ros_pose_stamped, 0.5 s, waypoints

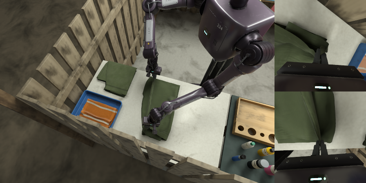R 400 -147 58, -5 5 -100, 74 -67 -7, 4. L 612 202 48, 33 -1 -94, 87 -38 31, 2. Base. Camera 685 505 1211, -9 -45 -89, -93 36 -9
right_pose: {position: {x: 0.3998, y: -0.1468, z: 0.0584}, orientation: {x: -0.913, y: -0.406, z: 0.012, w: 0.032}}
right_gripper: {position: 0.0038}
left_pose: {position: {x: 0.6121, y: 0.2022, z: 0.0476}, orientation: {x: 0.820, y: 0.547, z: 0.138, w: 0.099}}
left_gripper: {position: 0.0021}
base: {forward: 0.0000, left: 0.0000, turn_left: 0.000}

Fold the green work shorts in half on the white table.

right_pose: {position: {x: 0.4026, y: -0.1501, z: 0.0481}, orientation: {x: -0.913, y: -0.406, z: 0.011, w: 0.023}}
right_gripper: {position: 0.0062}
left_pose: {position: {x: 0.6145, y: 0.2005, z: 0.0436}, orientation: {x: 0.811, y: 0.563, z: 0.127, w: 0.095}}
left_gripper: {position: 0.0000}
